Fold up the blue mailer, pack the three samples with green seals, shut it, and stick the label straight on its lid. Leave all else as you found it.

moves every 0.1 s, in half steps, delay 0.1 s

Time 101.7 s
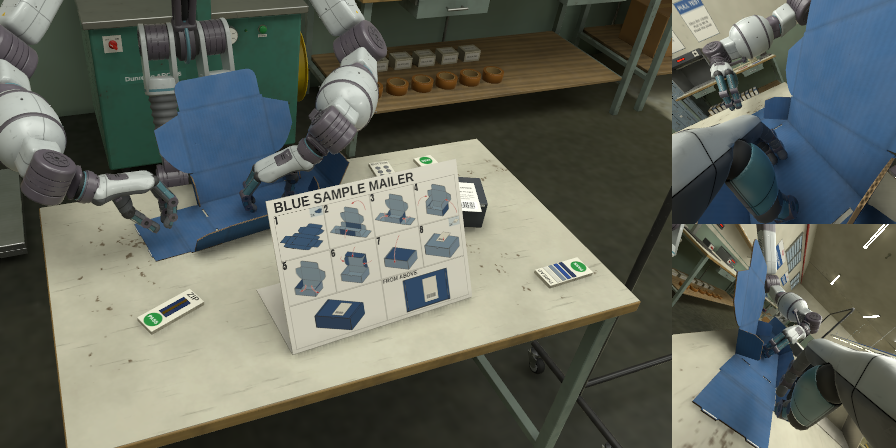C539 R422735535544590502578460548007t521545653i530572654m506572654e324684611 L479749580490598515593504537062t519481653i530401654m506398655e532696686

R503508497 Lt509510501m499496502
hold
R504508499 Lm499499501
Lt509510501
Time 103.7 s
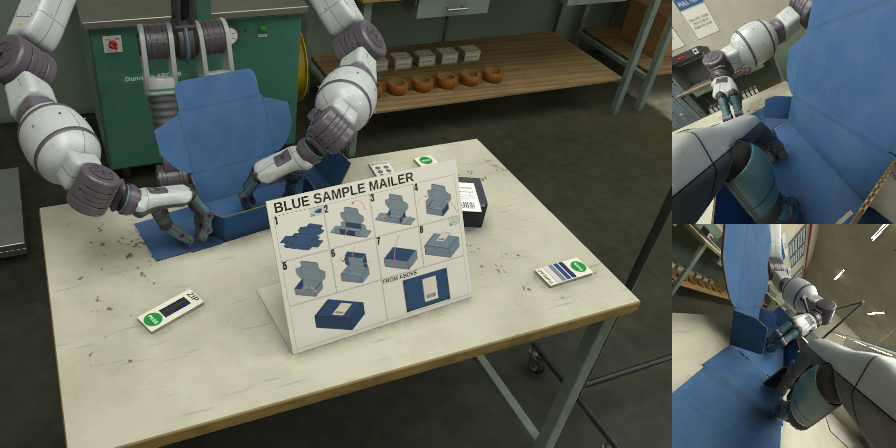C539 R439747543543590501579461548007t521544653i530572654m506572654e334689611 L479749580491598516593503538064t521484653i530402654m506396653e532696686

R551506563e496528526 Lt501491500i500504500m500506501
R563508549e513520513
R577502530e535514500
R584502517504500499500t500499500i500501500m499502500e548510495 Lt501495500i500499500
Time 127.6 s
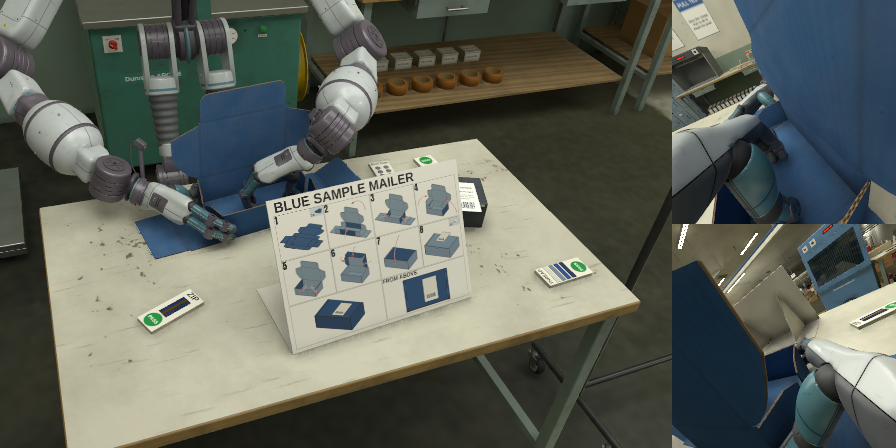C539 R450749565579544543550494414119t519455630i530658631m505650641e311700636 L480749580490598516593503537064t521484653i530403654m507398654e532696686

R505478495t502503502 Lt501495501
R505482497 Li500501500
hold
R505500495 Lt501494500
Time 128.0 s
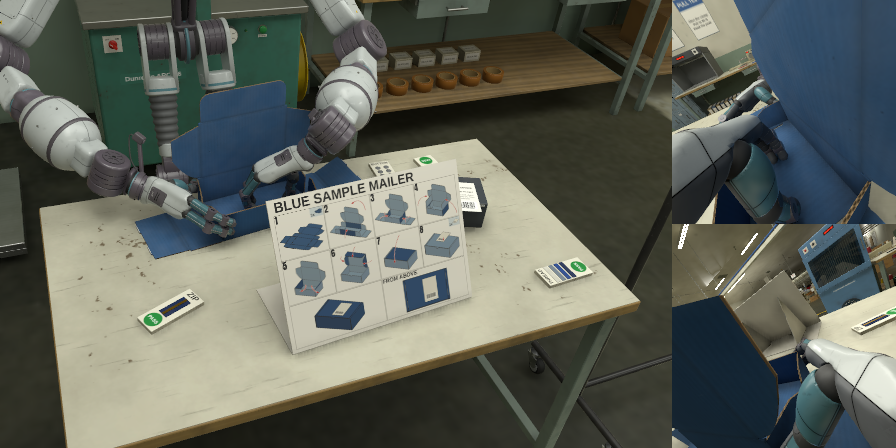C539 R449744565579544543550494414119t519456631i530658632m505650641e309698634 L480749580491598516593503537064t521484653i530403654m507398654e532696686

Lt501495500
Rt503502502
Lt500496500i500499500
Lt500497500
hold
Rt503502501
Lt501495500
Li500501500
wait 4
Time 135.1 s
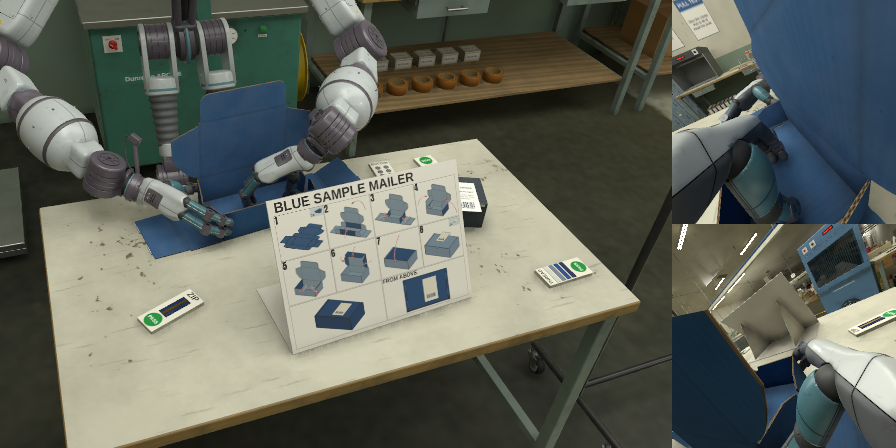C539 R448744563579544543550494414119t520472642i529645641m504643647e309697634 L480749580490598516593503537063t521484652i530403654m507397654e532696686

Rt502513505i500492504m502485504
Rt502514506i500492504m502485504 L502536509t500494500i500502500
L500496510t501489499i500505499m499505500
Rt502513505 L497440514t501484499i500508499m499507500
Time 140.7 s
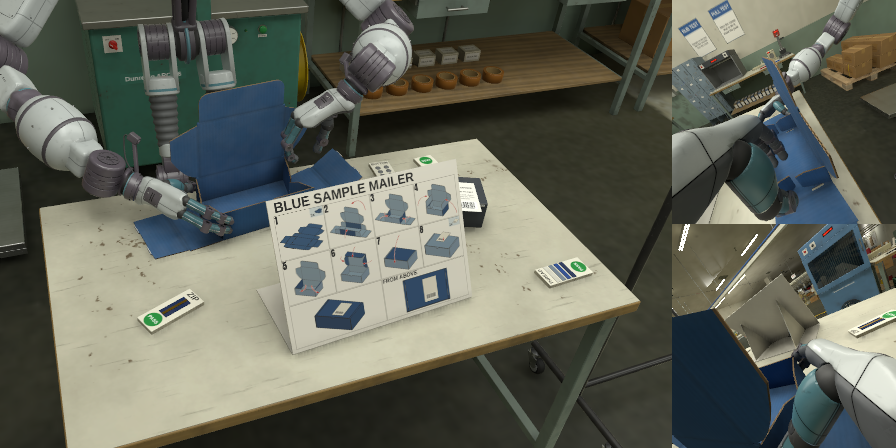C539 R447744563579544543550493414119t520473644i530644643m505642649e308697635 L500720594489599509586505552052t521476653i530403655m506405655e551688707

Rt499517506i500490504m501488502
hold
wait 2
L498500502
hold
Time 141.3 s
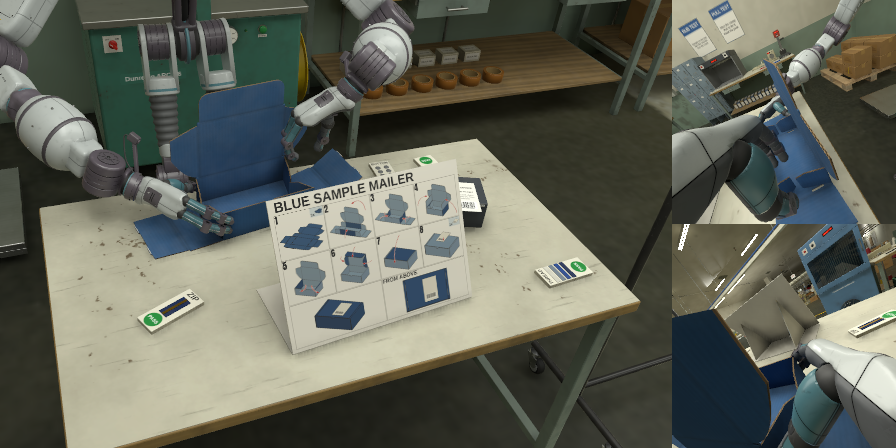C539 R447744563579544543550494414119t520473644i530644643m505642649e308697635 L499719594488599509586505551051t521478653i530406655m506406654e551688707

L498500502
hold
hold
Rt498518506i500491504 L543512534492498508500t500498500i500503500m500502500
L586524571484498517500t500497500m500501500
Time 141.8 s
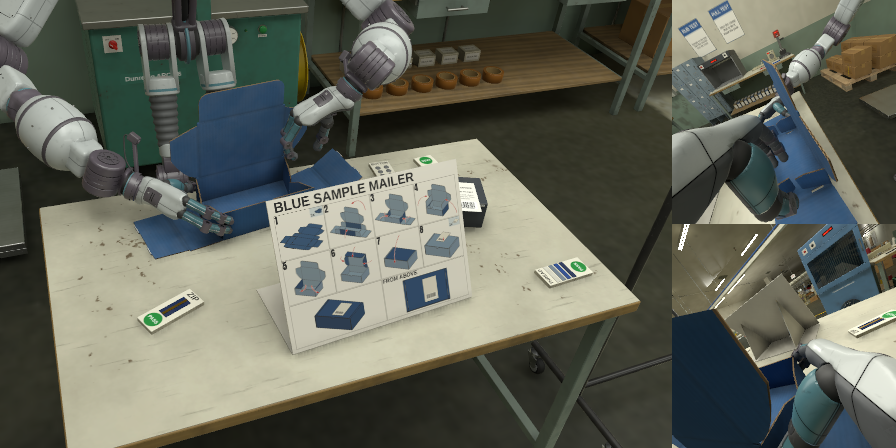C539 R447744563579544543550494414119t520473644i530644643m505642649e308697635 L499719594488599509586505551051t521478653i530406655m506406654e551688707

L609530590479498520500t501487498i500509498m500504499
L607532588477498519500t500498500i500502500m500502500
L601542580480498516500t500497500i500503500m500504500
L593558570481496512500m500504501e504496599
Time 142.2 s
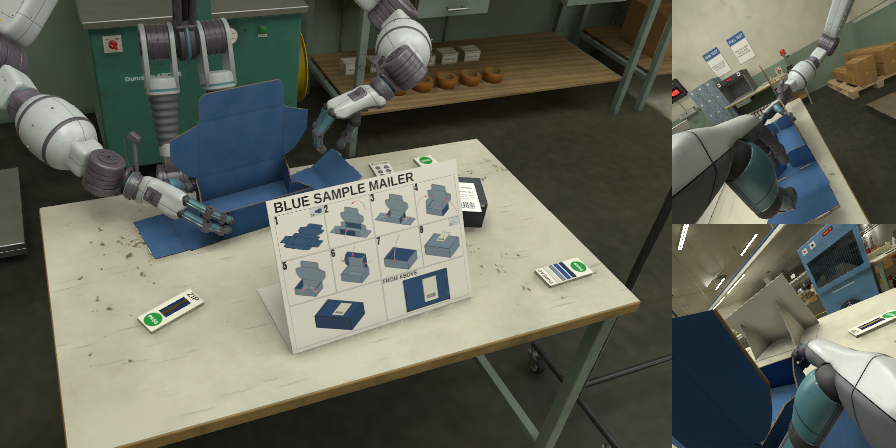C539 R447743563579544543550494414119t519473644i530644643m505642649e308697635 L518724610476597495583523551038t522470652i530413654m506409654e557688733

L569580548485496505500m500501500e493506568
L542594530490496498500t501489498i500507499m500503499
L518566512t500499500i501500500m500501500
Lt500493499i500504499m500504500
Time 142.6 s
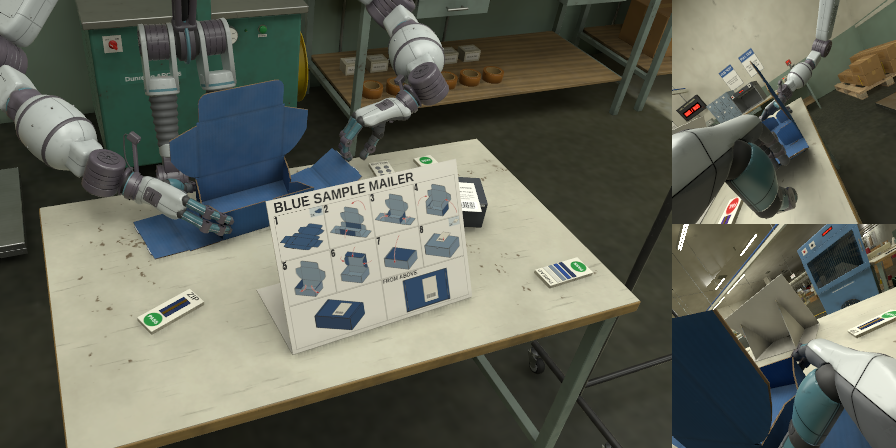C539 R447744563579544543550494414119t519473644i530644643m505642649e308697634 L533740621471594483580533549035t522469653i530415654m506412654e555689748

Lt499506501i500496501m500500501
L498500500
L502502502t500504501i500497501m500499500
L511500507501500496500i500499500m500501500
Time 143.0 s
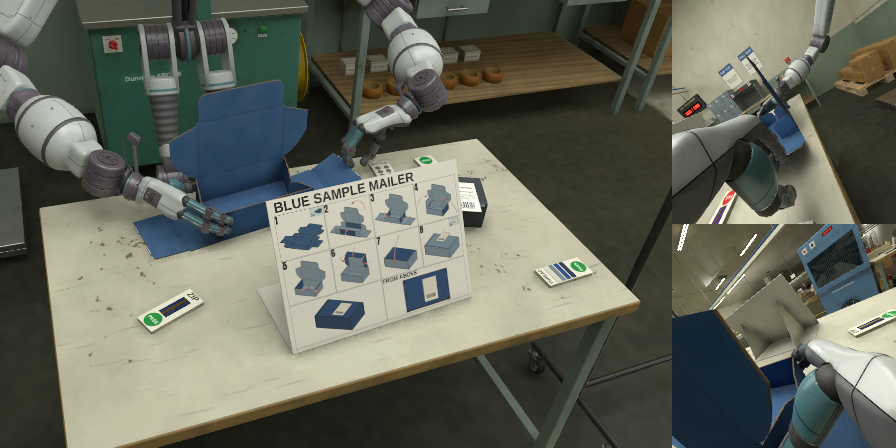C539 R447744563579544543550494414119t519473644i530644643m505642649e308697634 L534743621472595483581533550034t521469653i530415654m506414654e555690749

L520500513503500495500t500499500
L509506504503500495500
L489514493503500495500
L480514487500500498500
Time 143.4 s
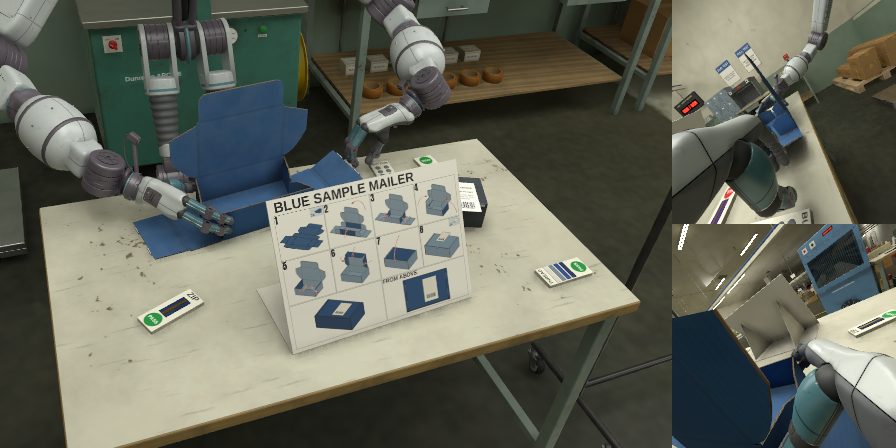C539 R447744563579544543550494414119t519473644i530644643m505642649e308697634 L536743623475596485581529550034t521470653i530415654m506415654e556689749

L482508490500500502500
L489506495
L494504499m500495501
Lm500494502
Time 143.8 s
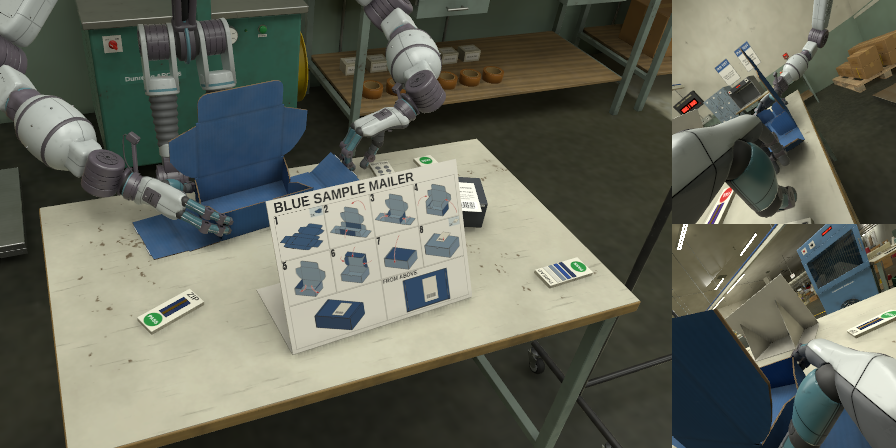C539 R447744563579544543550494414119t519473644i530644643m505642649e308697634 L533745621475596485581529550032t521470653i530415654m506419653e555690748

L496504499m500493502
Rt500523507i500489504m501486502 L495504497500502500500t500502500i500498500m500490502
Rt500526508i500487505m501485503 L485504493497502505500t500503500m500488502
Rt500521507i500490503m500488502 L474504486493502513500t500502500m500488502
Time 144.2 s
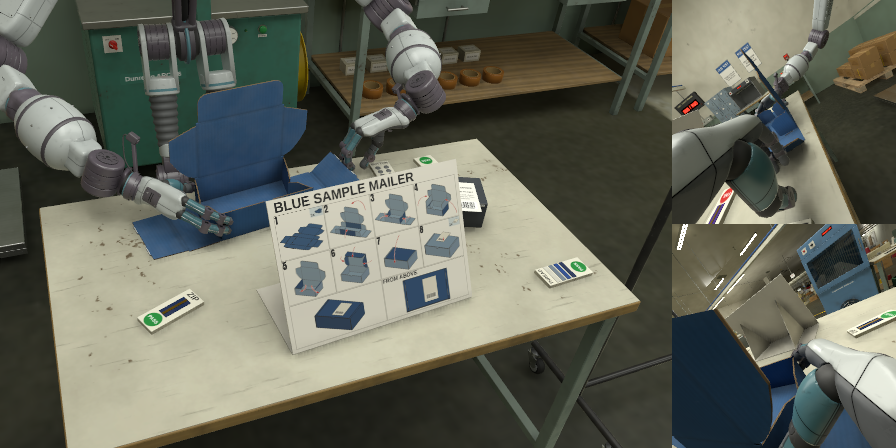C539 R447744563579544543550494414119t519474644i530644643m505643649e308697634 L533745620474595483581531550034t521470653i530414654m506418653e554690748

Rt500506503i500497502m500496501 L467502482486502524500t500504500i500496500m500484502
Rt500499500i500501500m500501500 L464492477480500532500t500501500i500498500m500490501
Rt499499499i500501500 L466472478483500529500t500504500i500496500m500492500
Rt503499499i500500499m500500499 L458460476487500522500m500501499
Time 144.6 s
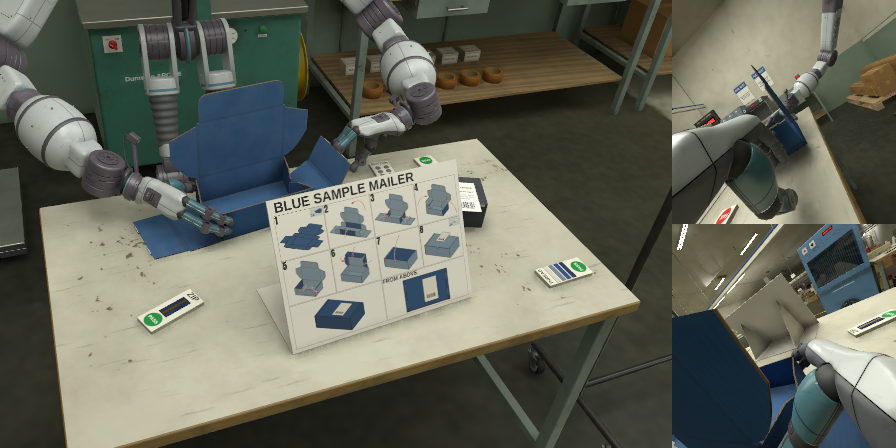C539 R447744563579544543550494414119t519473644i530647642m505644649e308697634 L525743616456586473573551545046t521473653i530410654m506403655e548698747

Rt501498499i500500499m500500499 L444446465487500522500t500506500i500495500m500502499e477522483
Rt496497498i500502498m500502497 L430446457486500526500t500503500i500497500m500504499
Rt495496497i500504496m500504496 L424456454486500524500t500506500i500495500m500499500
Rt495496497 L422476454488500518500i500495500m500496500
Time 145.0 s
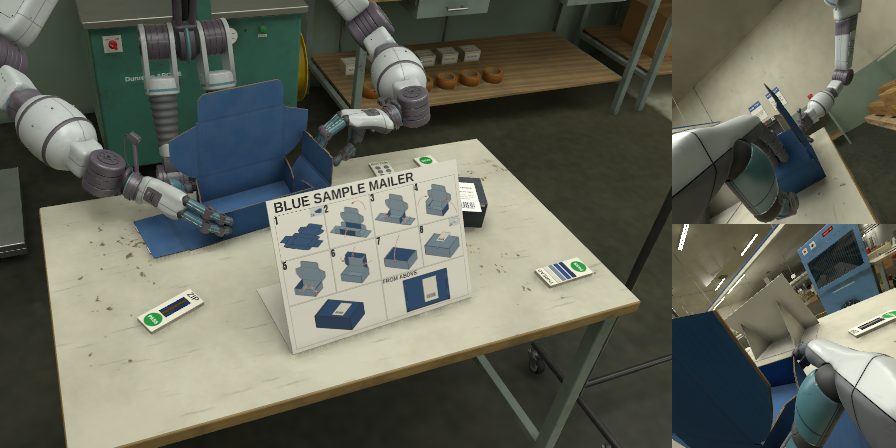C539 R447744563579544543550494414119t518470642i530648640m505646647e308697635 L512731608443574465563567539052t521478653i530406654m506405654e542704743

Rt500496497i500503497 L422494454491500512500
Ri500501499m500500501 L426506455494500509500m500498500
Rt505500500i500503498m501496501 L453508471497500505500e477516476
Rt505506504i500500501m501494501 Li500498500
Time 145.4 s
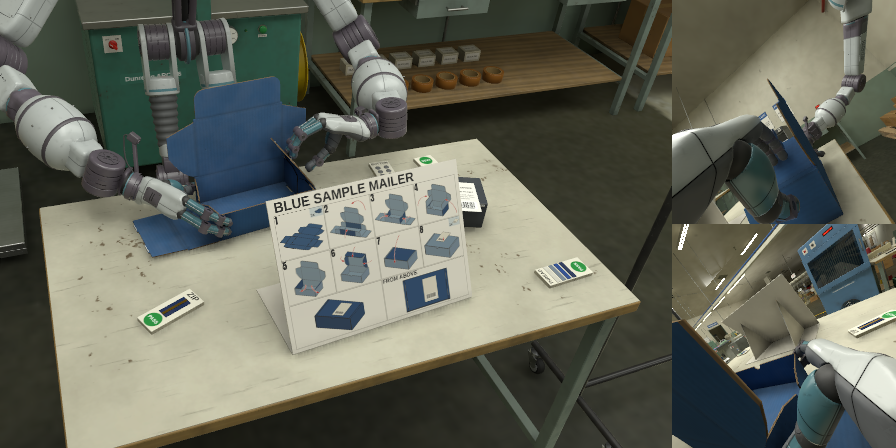C539 R447744563579544543550494414119t516464638i530652636m505649645e308697634 L496730598437567462558574535060t521482653i530402654m506401654e532711735

Rt504507505i500499501
Rt501507504
R500500500500500500500t499505503i500498501 Li500499501
Rt499505503 L498500500
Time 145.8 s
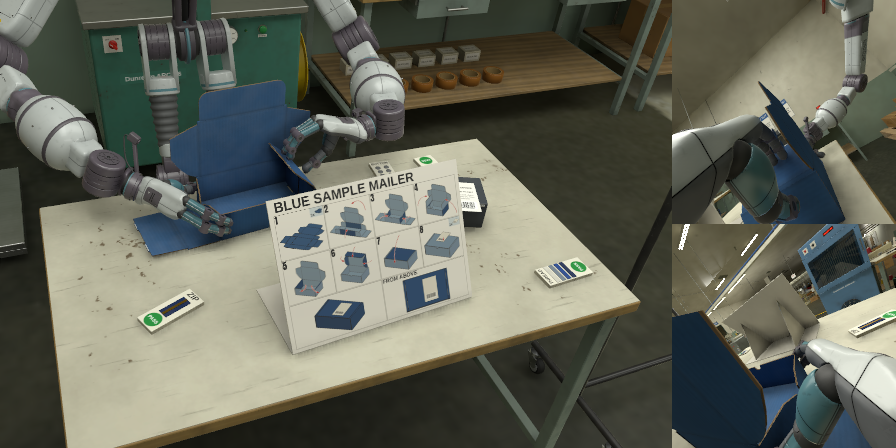C539 R447744563579544543550494414119t519468641i530652637m506646645e308697634 L496730598436567461557574535060t521482653i530401654m506401654e532712734

Rt499505503i500498501m500496502
Ri500498501m501495502 L498502500t500499500
Rt500505502i500497501m501494502 L493508484500502500500i500501499
Rt501506503i500497502m501494502 L484518463500506500500t501494500i500504499m500502500
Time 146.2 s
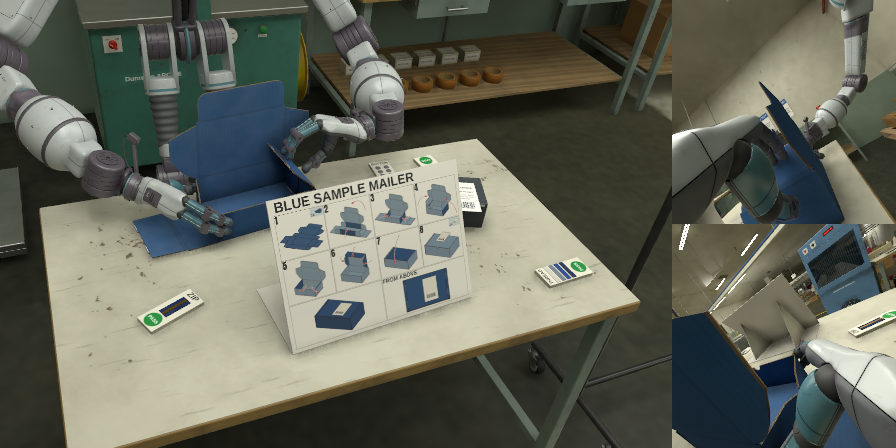C539 R447744563579544543550494414119t518470643i530650638m506646645e308697634 L496730598436567461557574535060t521482653i530400655m506401654e532712734

Rt500505502 L480524461507506489500t501485499i500510499m500505500
Rt500503501i500500501m501495502 L481522475516504473500t502477496i500515498m500508499
Rt500501500i500501500m501496502 L484516488521502462500t501486498i500509499m500506499
Rt502500499i501502499m501497501 L483516494524500456500t500492499i500505500m500504500
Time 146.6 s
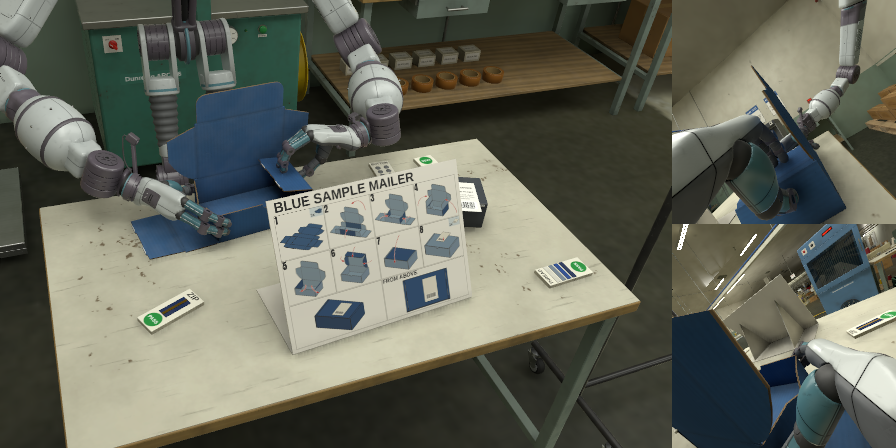C539 R447744562579544543550494414119t517470642i529649639m506645646e308697634 L493735592444577469567564537042t522471652i530410654m506407654e533710726

Rt503499500 L483516494525500454500t499501501i500499501m500500501
L485520495525500454500t500505501
R505502503t503498499i501500500m500497501 L489520495523500460500t500503501i500498500m500499500
Rm500498501 L495516497518500467500t501496500i500503500m500503500
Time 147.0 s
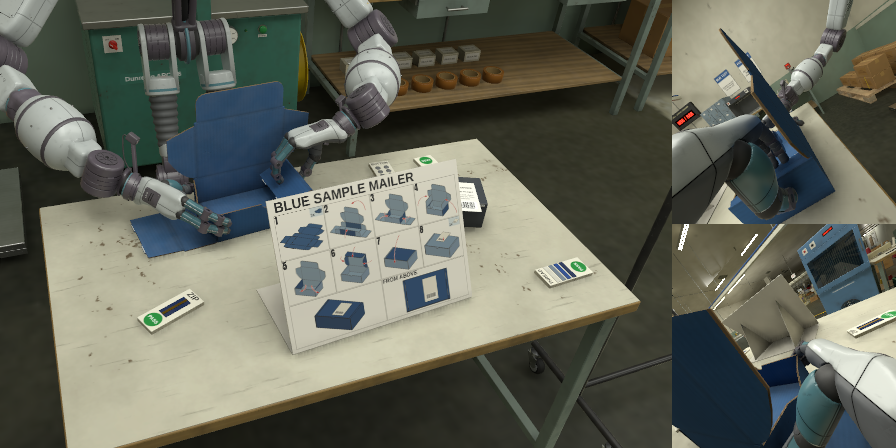C539 R447744563579544543550494414119t518469642i530652638m507645646e308697635 L491739591472595485583532546043t522472653i530409654m506407654e543701720

L500512500514500474500
Rt502498499 L502510502511500480500
L502508500507500485500t500496500i500503500m500503500
L502508500507500487500i500503500
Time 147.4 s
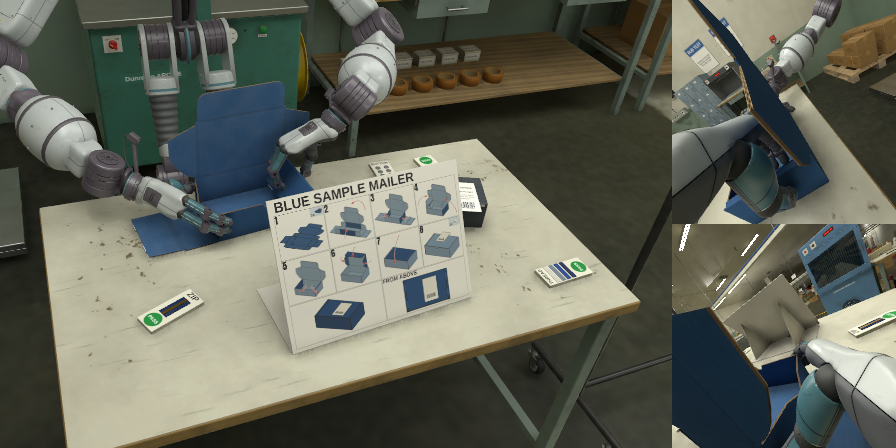C539 R447744563579544543550493414119t519470642i530652637m507646646e308697635 L492741592489599494587512548038t522469653i530412654m506410654e546696713

Rm499498500 L504506501505500489500t500496500m500503500
Ri500501500 L504506501504500491500t500496499i500504499
L505508503504500493500t500496499m500503499
L505506503503500495500i500504499
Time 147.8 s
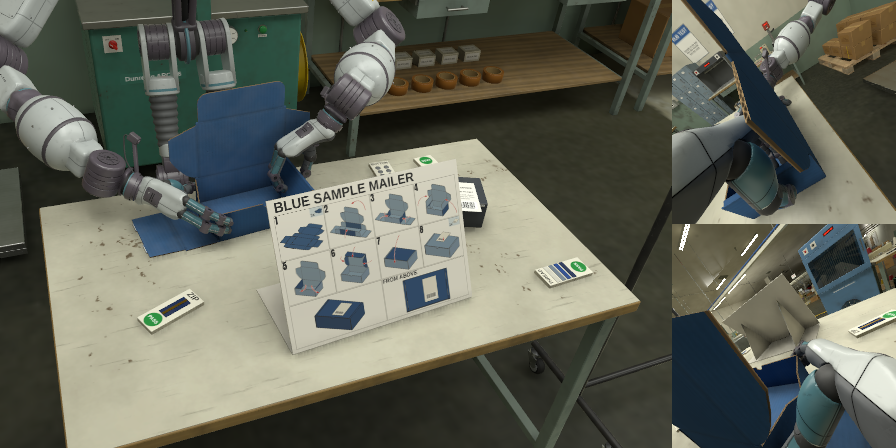C539 R447744563579544543550494414119t520468641i530653637m506645645e308697635 L493743592497600498587504549031t522466653i530415654m506413654e546695711

Lt500497500m500502500
hold
Lt500497500i500503500m500502500
Lt500495499i500504500m500503500
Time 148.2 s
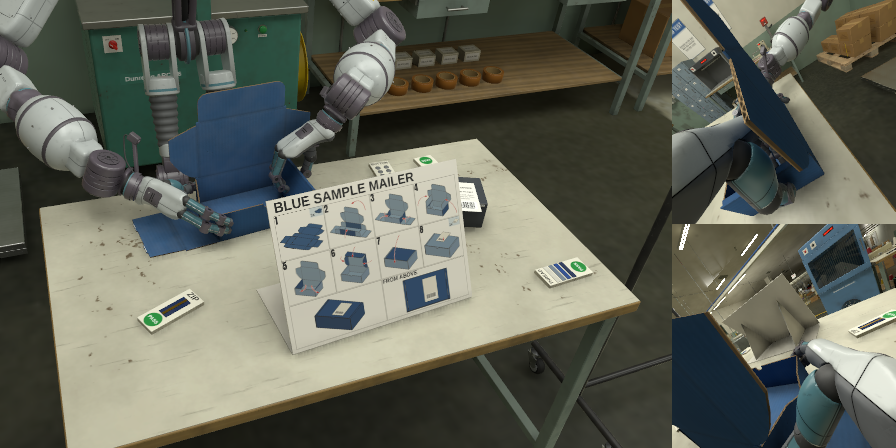C539 R447744563579544543550494414119t520468641i530653637m506645645e308697635 L493743593498600499587502549028t522464653i530416654m506415654e547694710

Lt500494498i500505499m500503499
Lt500493498i500506499m500503499
Lt500492498i500506499m500503499
Li500506499
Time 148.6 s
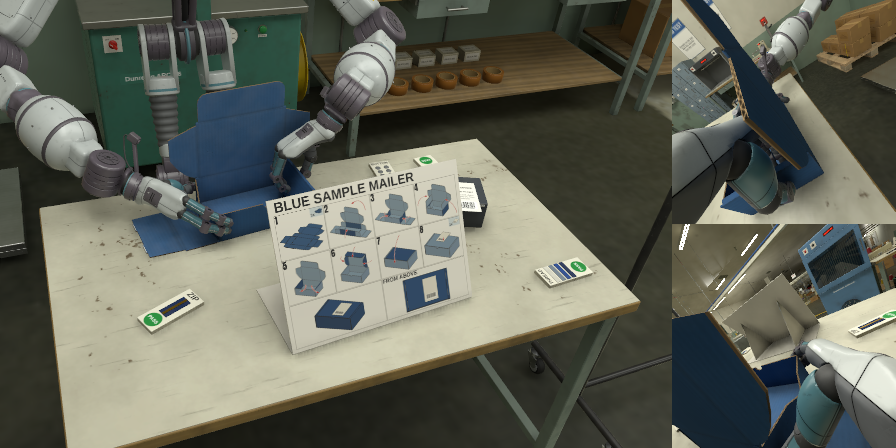C539 R447744563579544543550494414119t520468641i530653637m506645645e308697634 L493743593498600499587502549023t522462652i530419654m506417653e547695710

Lt501492499i500506499m500503500
Lt501491498i500506499m500503500
Lt501489497i500506498m500503499
Lt501488497i500507498m500504499
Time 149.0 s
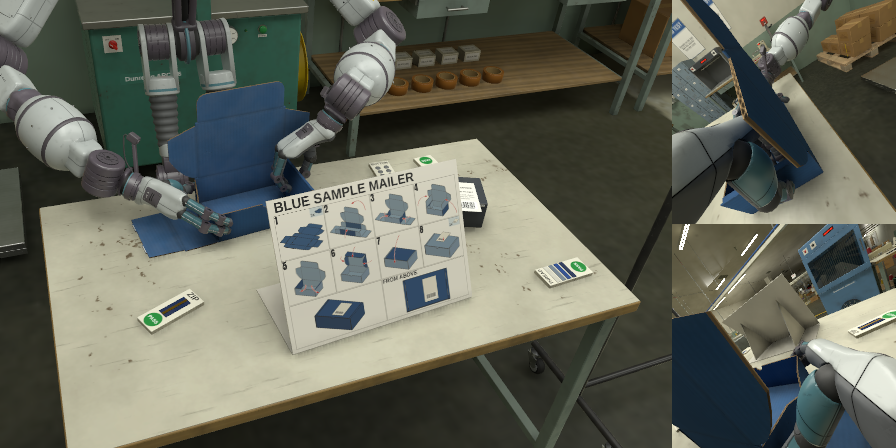C539 R447744563579544543550494414119t520468641i530653637m505645645e308697634 L493743593498600499587502549018t522460652i530422654m506421653e547694710

Lt501488497i500507498
Lt501488497
Lt501488496i499507498m500503499
Lt501487496i499507498
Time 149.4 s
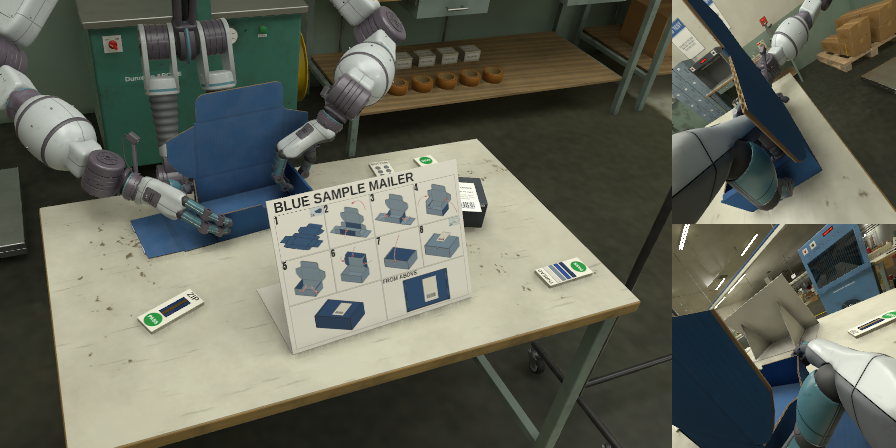C539 R447744563579544543550494414119t519468641i530654637m505645645e308697634 L494743593498600499587502549010t522456651i530426653m506424652e547694710

Lt501486496i500507498m500503500
Li500507498
Lt502485495i500507498m500503500
Lt502484494i500509497m500503499
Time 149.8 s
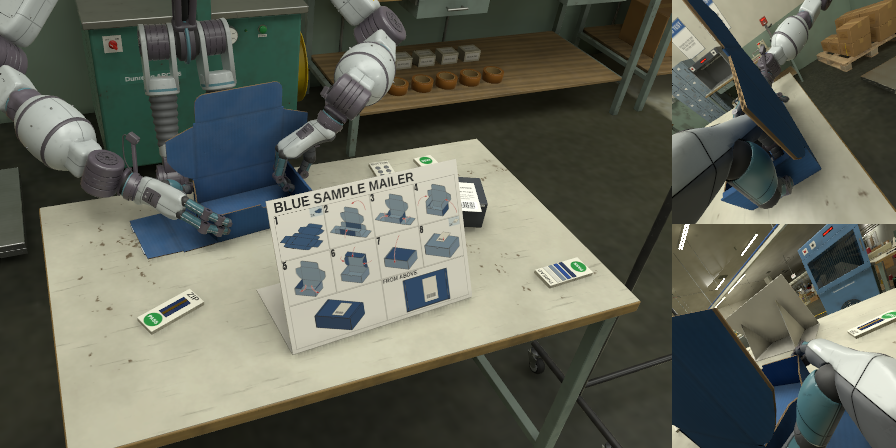C539 R447744563579544543550494414119t519468641i530654637m505645645e308697634 L494743593498600499587502549005t522453651i530428652m506427652e547694710

Lt502483494i500510497m500504499
Lt502482494
Lt502481493i499511497m500504499
Lt502479492i499512496m500505498
Lt502478492i500513496m500506498
Lt503477491i500514495
Lt503475490m501507497
Li499514494
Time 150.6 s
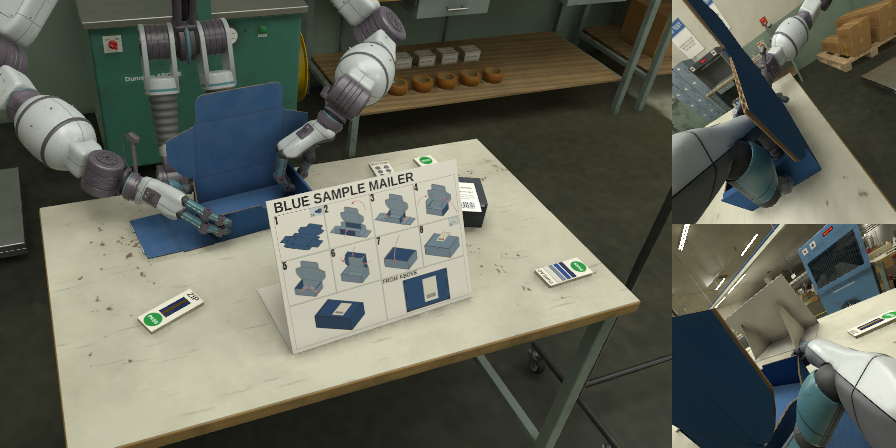C539 R447744563579544543550494414119t519468641i530654637m505645645e308697634 L494743593498600499587502549004t522453652i530430653m506429653e547694710

Rt501500500m500499501 Lt503474489
R505502503t501500500m500499500
Rt500499500i500501500m500500499
R500502502t500499499i500501499m500501499
R489498495m501500500
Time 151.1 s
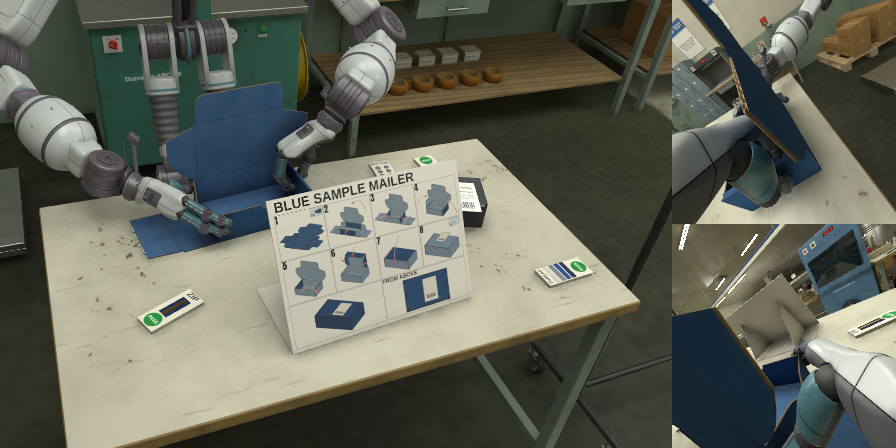C539 R447744563579544543550494414119t519468641i530654636m505646645e308697634 L494743593498600499587502549003t522453652i529430653m506429653e547694710

R471492485m500501500
R445484469t500496498i500501499m500500499
R417478450t499490493i500504496m499504496e469478499
R410472434496494499500t500494497i500499500m500502498e480476489
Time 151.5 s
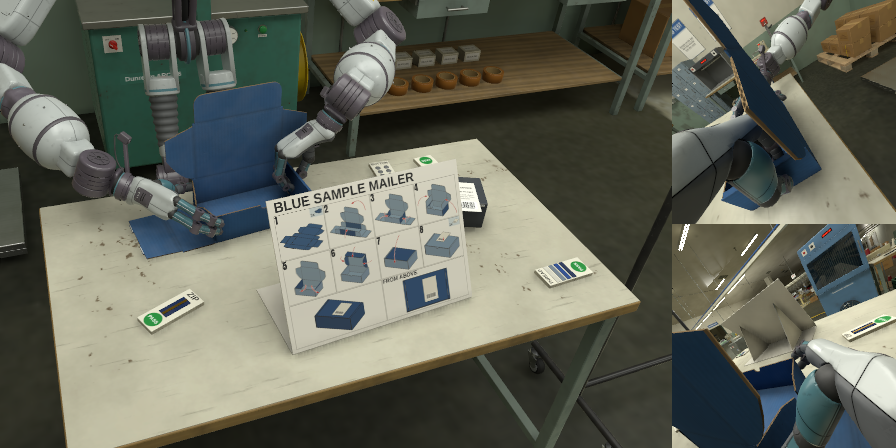C539 R441742560579544543550494414119t520471642i530655636m506647644e305696635 L493743593498600499587502549003t522453652i529429653m506428653e547695710

R442462423482478500500t501498499i500498501m500504497
R488456419467460501500t502504503i500496503m501499501 Lt503475490i500515494m500508496
R531450417454444504500t502504502i500495504e633504411 L502502498
R553450428446434504500t501504502i500494506m500495504e668498403
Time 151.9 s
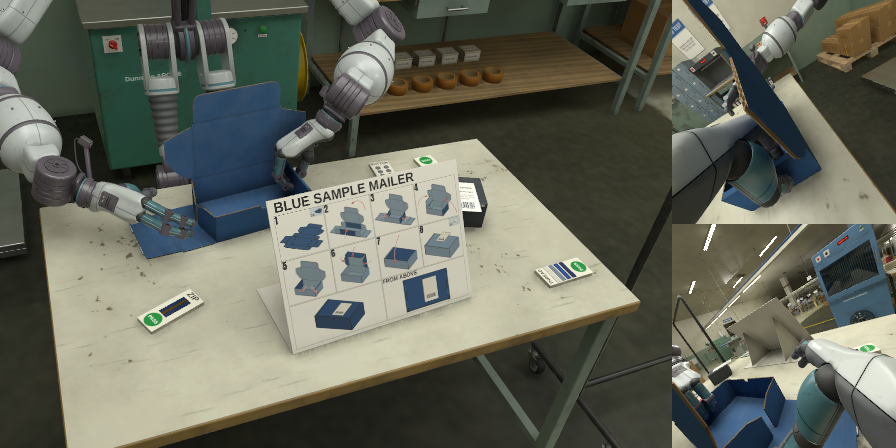C539 R428735545572550548562483424119t520465639i530654635m506650641e309692628 L493743593498600499587502549003t522453652i529429653m506428653e547695710

R562458463443428506500i500496504e653472405
R558462491443428506500t500504502i500496504m500495504e618446412
R554464506441430505500t500502502i500494504m500496503e595438425
R555464512442430503500t500502501i500494504m500495503e586438437
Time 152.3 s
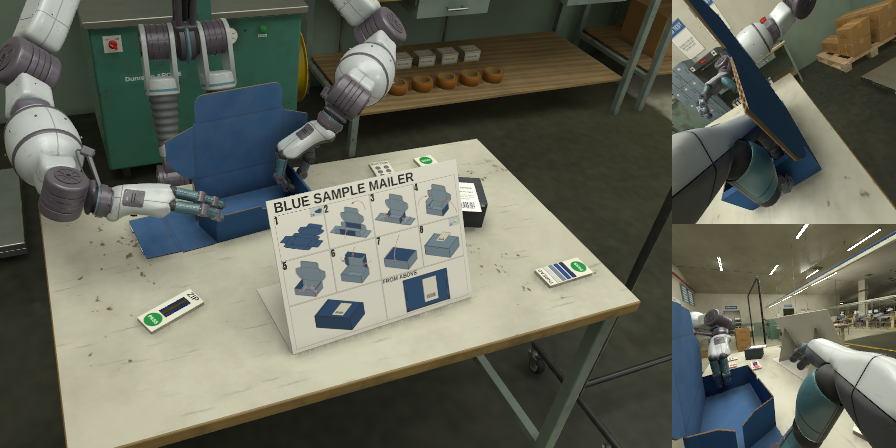C539 R438727536545572553589463474119t522469641i530649641m506645645e339688609 L493743592498600499587502549003t522453652i529429653m506428653e547695710

R556466515442428503500t500505503i500494504m500496503e580440446
R563472520443428506500t500506503i500496503m500495503
R584484529445432506500t500507505i500496503m500496503
R604492538446434504500t500507505i500496503m500495503
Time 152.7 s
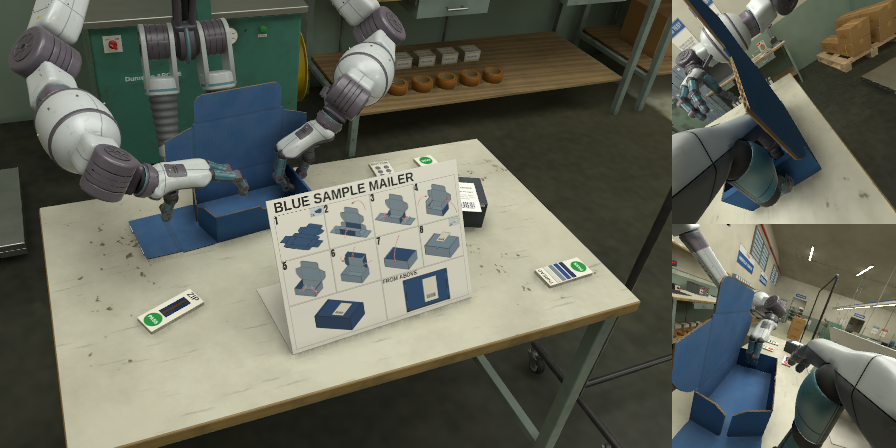C539 R448721538521592534587467536119t521475645i530642646m506640649e355676598 L493743593498600499587502549003t522453652i529429653m506428653e547695710

R614500548448436503500t500506504i500496503m500496503
R612502556454444502500t500502500i500495503m500495503e574478492
R602512564469462501500t500503501i500494503m500495502
R591522568484480500500t500505502i500494503m500494501
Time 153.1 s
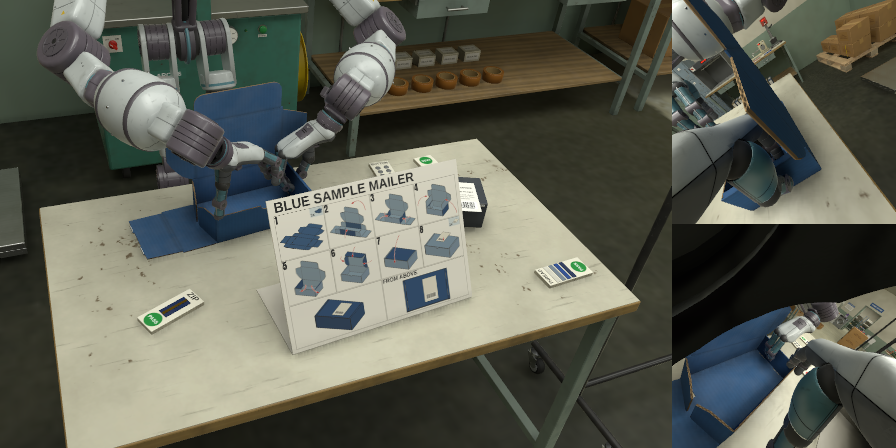C539 R471721547510599505560491579119t521482650i530637650m506634653e372671595 L493743593498600499587502549003t522453652i529429653m506428653e547695710

R585532569t500503502i500496503m500496501 Lm500509495
R573530560498498500500t500503502i500496502
R543518534t500503501i500496502
Rt500505502i500497501m500497501
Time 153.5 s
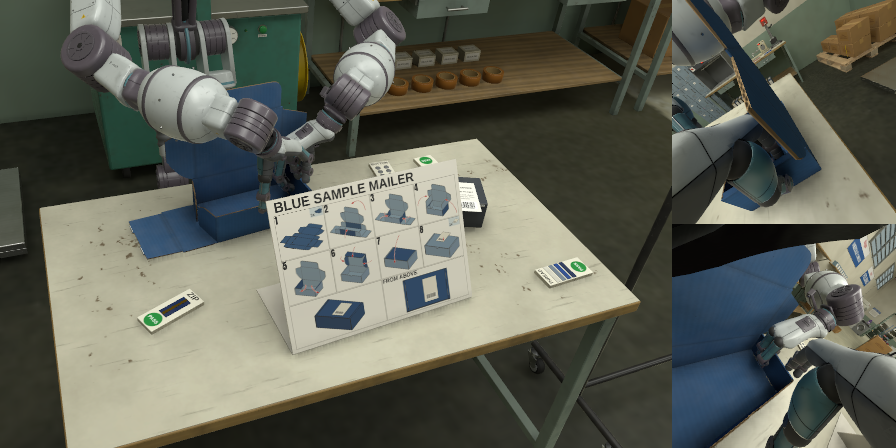C539 R489727560509600498553497585119t521485651i530631653m506629654e383674598 L493743593498600499587502549003t522453652i529429653m506429652e547695710

Rt500502501i500501500m500499500
Ri500499501
hold
Rm500501500
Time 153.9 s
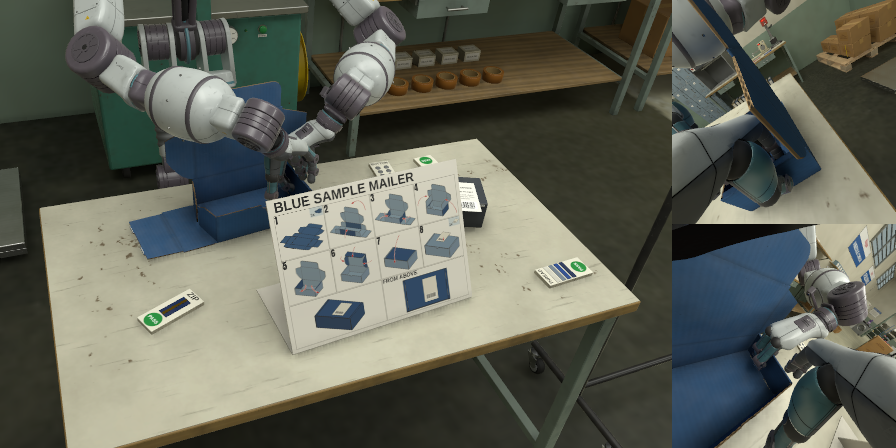C539 R490727562509600498553497585119t521488652i529628654m506627655e384675599 L493743593498600499587502548003t522453652i529429653m506429652e547694710

R500498502
R497496503
hold
hold
